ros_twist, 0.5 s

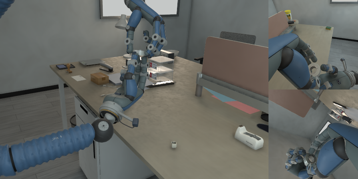R 773 348 383, 6 40 91, 17 90 -41, 37, tips 27 43 198, 42 106 200, 11 106 200, -18 64 107. L 778 367 422, -14 -42 -90, -97 22 5, 57, tips 26 -34 198, 42 -116 200, 11 -116 199, -18 -65 106. Camera 968 -557 625, -21 91 -37, 97 23 2

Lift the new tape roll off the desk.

right_twist: {linear: {x: -0.001, y: -0.001, z: 0.001}, angular: {x: 0.00, y: 0.00, z: 0.00}}
right_gripper: {position: 0.037}
right_thumb: {thumb_x: 0.000, thumb_y: 0.000, thumb_z: 0.000}
right_index: {index_x: 0.000, index_y: 0.000, index_z: 0.000}
right_middle: {middle_x: 0.000, middle_y: 0.000, middle_z: 0.000}
right_ring: {ring_x: 0.000, ring_y: 0.000, ring_z: 0.000}
left_twist: {linear: {x: -0.002, y: -0.003, z: 0.004}, angular: {x: 0.35, y: -0.19, z: 0.03}}
left_gripper: {position: 0.057}
left_thumb: {thumb_x: 0.000, thumb_y: 0.000, thumb_z: 0.000}
left_index: {index_x: 0.000, index_y: 0.000, index_z: 0.000}
left_middle: {middle_x: 0.000, middle_y: 0.000, middle_z: 0.000}
left_ring: {ring_x: 0.000, ring_y: 0.000, ring_z: 0.000}
